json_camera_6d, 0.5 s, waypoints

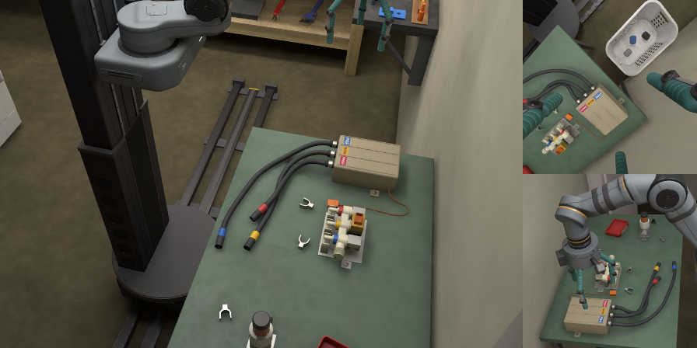R 238 -338 1278, -2 68 73, 25 -71 66, 128. Camera 1035, 2 -68 -73
{"arm": {"position": [0.238, -0.338, 1.278], "rotation": [-0.969, -0.190, 0.156, 0.245, -0.706, 0.665], "gripper": 0.128}}

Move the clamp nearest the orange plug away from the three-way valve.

{"arm": {"position": [0.236, -0.262, 1.359], "rotation": [-0.969, -0.190, 0.156, 0.245, -0.706, 0.665], "gripper": 0.128}}
